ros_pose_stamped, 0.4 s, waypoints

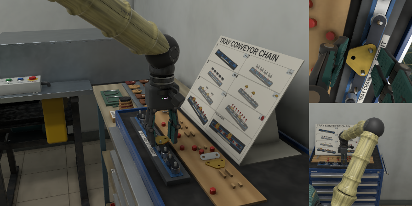R 715 -168 1012, -1 0 -100, -99 -12 1, 48. Camera 568 -935 1400, 15 92 -35, 99 -17 -1
pose: {position: {x: 0.7151, y: -0.1681, z: 1.0119}, orientation: {x: 0.747, y: -0.665, z: -0.001, w: 0.003}}
gripper: {position: 0.0482}

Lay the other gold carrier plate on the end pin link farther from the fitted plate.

pose: {position: {x: 0.7159, y: -0.1680, z: 1.0212}, orientation: {x: 0.747, y: -0.665, z: 0.000, w: 0.003}}
gripper: {position: 0.0481}
